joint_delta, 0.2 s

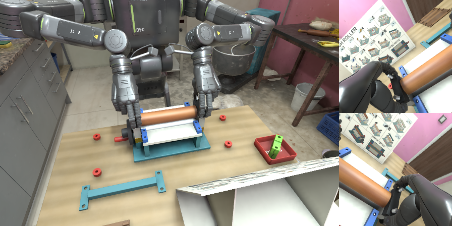R joints 100 39 -107 113 55 -69 84, 487 -122 1029, 0 0 -100, 100 0 0, 70, tips 14 4 125, 24 89 125, 6 89 125, -10 43 56, -22 42 51. L joints 77 36 -79 111 46 -85 72, 491 99 1029, 0 0 -100, -100 3 0, 70, tips 15 -4 124, 23 -90 126, 6 -90 126, -10 -43 56, -22 -42 51. Torso joints 370. Base. Camera 966 -113 1429, -75 17 -64, 23 97 -1

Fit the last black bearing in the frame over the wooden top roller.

R500500500500500500500504t500498500i500503500m500502500r500499501l500500500 L499500500500500501500504t500502500i500497500m500498500r500500500l501501501 B500500500
